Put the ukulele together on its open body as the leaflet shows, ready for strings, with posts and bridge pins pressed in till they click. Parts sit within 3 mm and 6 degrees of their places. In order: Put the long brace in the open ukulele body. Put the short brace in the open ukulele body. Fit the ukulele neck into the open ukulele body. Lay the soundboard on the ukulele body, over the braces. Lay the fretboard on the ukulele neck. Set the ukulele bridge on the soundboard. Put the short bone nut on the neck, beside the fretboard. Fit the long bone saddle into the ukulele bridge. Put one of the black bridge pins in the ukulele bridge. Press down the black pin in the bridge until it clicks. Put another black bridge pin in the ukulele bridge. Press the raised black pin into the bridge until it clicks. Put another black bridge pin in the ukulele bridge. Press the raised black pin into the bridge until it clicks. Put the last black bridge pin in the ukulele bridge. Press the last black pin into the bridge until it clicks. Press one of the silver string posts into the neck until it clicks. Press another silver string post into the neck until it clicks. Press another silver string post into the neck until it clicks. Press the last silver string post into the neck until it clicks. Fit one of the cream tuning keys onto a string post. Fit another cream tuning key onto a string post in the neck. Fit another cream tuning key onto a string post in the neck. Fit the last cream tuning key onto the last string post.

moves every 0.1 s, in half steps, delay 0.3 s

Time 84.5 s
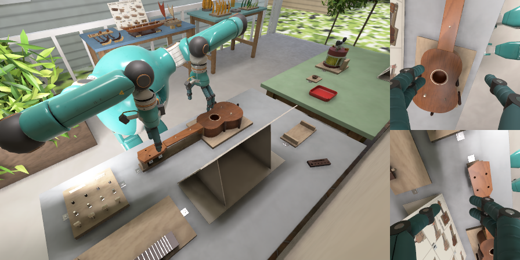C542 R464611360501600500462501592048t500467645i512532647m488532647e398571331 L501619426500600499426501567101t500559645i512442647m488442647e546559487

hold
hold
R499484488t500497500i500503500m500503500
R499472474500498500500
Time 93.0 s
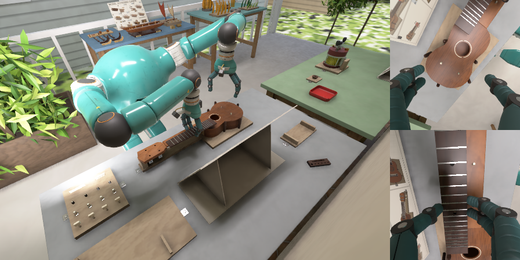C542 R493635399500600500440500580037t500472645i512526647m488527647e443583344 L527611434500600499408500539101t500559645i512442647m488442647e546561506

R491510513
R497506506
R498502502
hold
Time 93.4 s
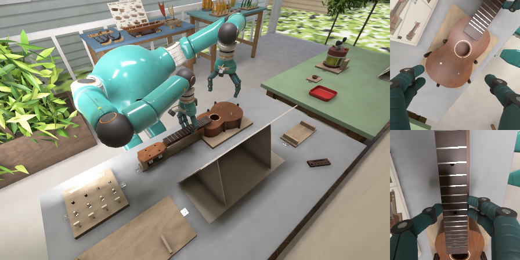C542 R489637405501600500439500580037t500472645i512526647m488527647e444584345 L527611434500600499408500539101t500559645i512442647m488442647e546561506

hold
R500502500
R500504500
R500504500
R500504498
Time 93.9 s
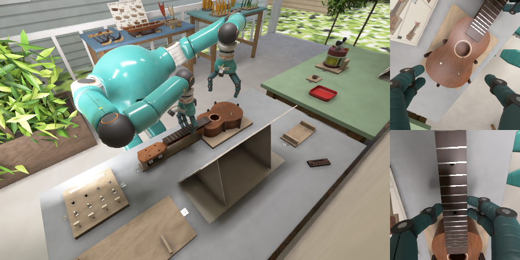C542 R488638406501600501439500580037t500472645i512526647m488527647e444584345 L527611434500600499408500539101t500559645i512442647m488442647e546561506

hold
R500502498
R500502500
hold
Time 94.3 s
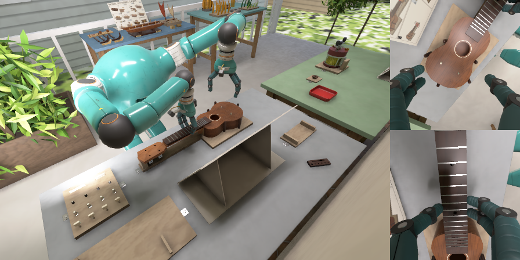C542 R488639406501600501439500580037t500472645i512526647m488527647e444585345 L527611434500600499408500539101t500559645i512442647m488442647e546561506

R500502502
R500502502
R500502500
hold
R500504498
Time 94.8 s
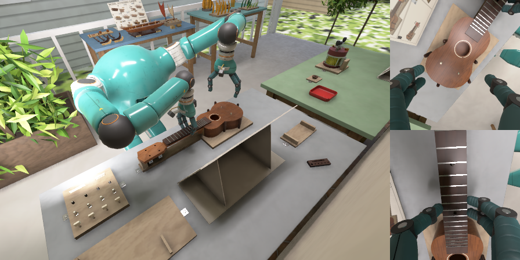C542 R488639406501600501439500580037t500472645i512526647m488527647e444585345 L527611434500600499408500539101t500559645i512442647m488442647e546561506

hold
R500504500
hold
R500500500
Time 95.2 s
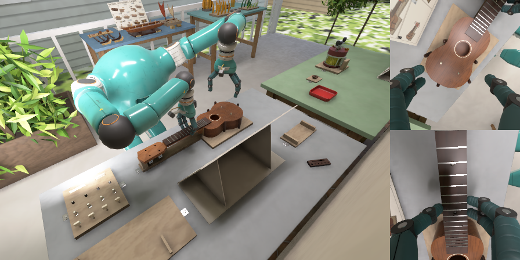C542 R488640406501600501440500580037t500472645i512526647m488527647e444585345 L527611434500600499408500539101t500559645i512442647m488442647e546561506

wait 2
Rt500506499i500495499m500495499
Rt500499500i500499500m500499500
Rt500499500i500502500m500502500
Rt500498500i500503500m500503500
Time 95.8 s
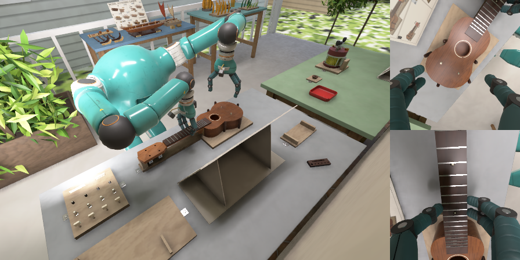C542 R488640406501600501439500580037t500472645i512526647m488527647e444586345 L527611434500600499408500539101t500559645i512442647m488442647e546561506

Rt500497500i500504500m500504500
Rt500496500i500504500m500504500
Rt500498500
hold
hold
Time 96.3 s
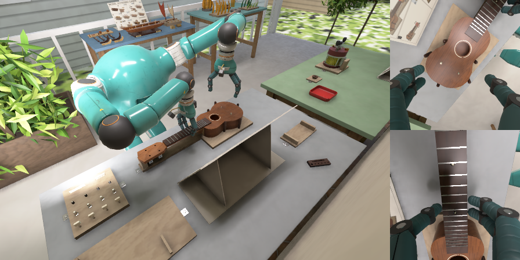C542 R488640406501600501439500580045t500469646i512530647m488530647e444586345 L527611434500600499408500539101t500559645i512442647m488442647e546561506

hold
Lt500501500
Lt500505501i500496501m500496501
Lt500507502i500492501m500493501
Lt500510501i500491501m500491501
Lt500510499i500489499m500489499
Lt500508499
Lm500495499
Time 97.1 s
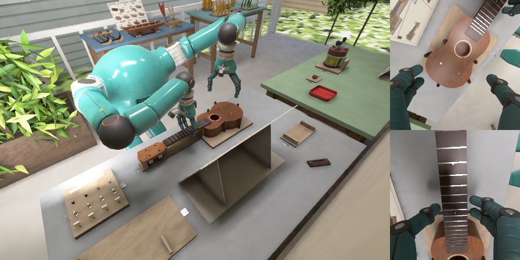C542 R488640406501600501439500580048t500467646i512532647m488532647e444586345 L527611434500600499408500539110t500564646i512437647m488437647e546561506

hold
hold
R500484500 L500480500t500492500i500509500m500509500
R500466500e496472500 L500462500t500488500i500512500m500513500
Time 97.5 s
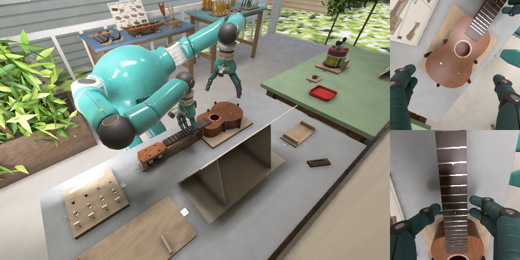C542 R488640406501600501439500580048t500467646i512532647m488532647e444586345 L527611434500600499408500539126t500575646i512427647m488426646e546561506

R500444500 L500464500i500511500m500512500
R500428500 L498476500t500492499i500511500m500511500
R500420500 Lt500493499i500511500m500512500
R498426500 L500498498t500494500i500511500m500512500
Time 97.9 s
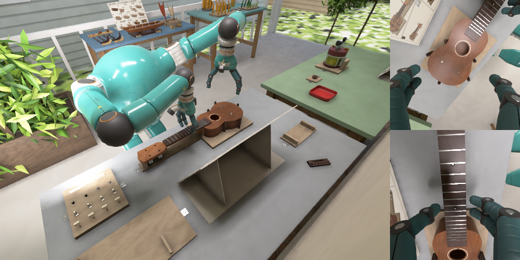C542 R488635406501600501439500580048t500467646i512532647m488532647e444583345 L527606434500600499408500539112t500566646i512437647m488437647e546560506

R500452500 L500500500t500493500i500511500m500512500
R500480500 Lt500493500i500511496m500512494
L500500500t500492500i500511492m500512490
Lt500491500i500513485m500513485
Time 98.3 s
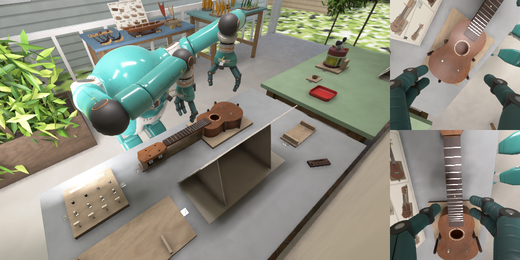C542 R488619406502600501439500580048t500467646i512532647m488532647e443574346 L527603433500600499408500539091t500558646i512449647m488450647e545559505

R500500500 Lt500491496i500511487m500511489
Lt500491493i500509492m500503494
Lt500491489i500503497m500502498
Lt500487487i500502499m500502499 B501502496
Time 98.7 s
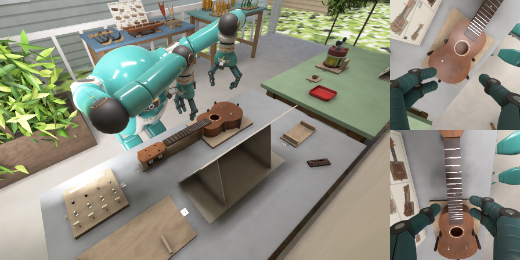C542 R488618406501600501439500580048t500467646i512532647m488532647e443573347 L527603434500600499408500539064t500548646i512466636m488467634e545559506

Lt500490493m500501500 B506506485
R502500500 Lt500498502i500503499m500503499 B512512469
Lt500506504i500501500m500501500 B517517454
Lt500501497 B521521442
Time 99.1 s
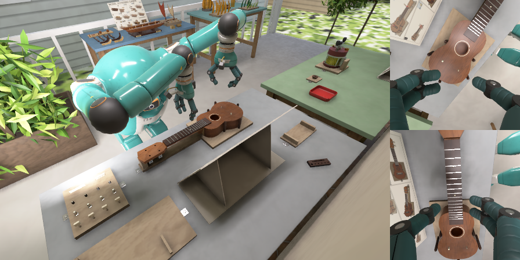C542 R488618405501600501440500580048t500467646i512532647m488532647e443573347 L527603433500600499408500540045t500533633i512471630m488471630e546559505

Lt500497495 B524524435
Lt500495495 B525525433
Lt500499499i500501500m500502500 B525524435
Lt500495498i500504499m500504499 B522522441
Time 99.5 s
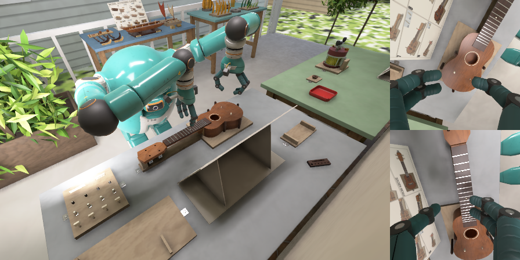C542 R489618396501600500453500588048t500467646i512532647m488532647e437573345 L532603417500600499415500553044t500534632i512473630m488472630e559559488

Lt500498500i500499500m500499500 B518518451
Lt500499500m500498500 B513512465
B507506482
hold
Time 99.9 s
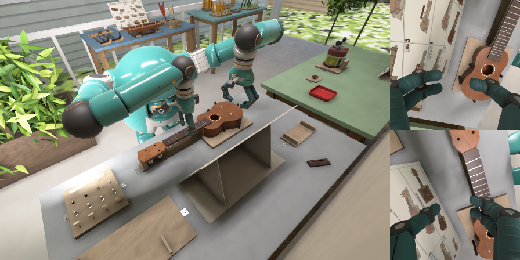C542 R489618383501600500471500596048t500467646i512532647m488532647e427573343 L536603396500600500427500568038t500529629i512474630m488474630e576559460

hold
hold
hold
hold
